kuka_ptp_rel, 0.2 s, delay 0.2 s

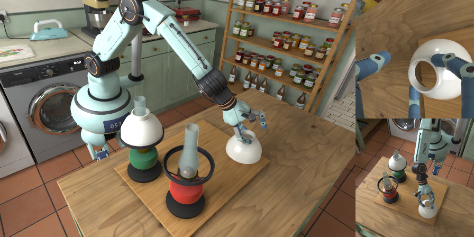R joints -13 31 87 50 29 104, 626 249 138, 42 50 -76, -50 -57 -65, 65, tips 0 -48 147, 32 18 147, -32 17 146. Torso joints 223. Base. Camera 931 -365 633, -62 53 -58, 63 77 4

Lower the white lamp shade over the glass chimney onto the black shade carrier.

PTP_REL {A1 0.50, A2 -3.36, A3 -0.25, A4 -4.29, A5 2.03, A6 6.23}
GRIP(50.2)
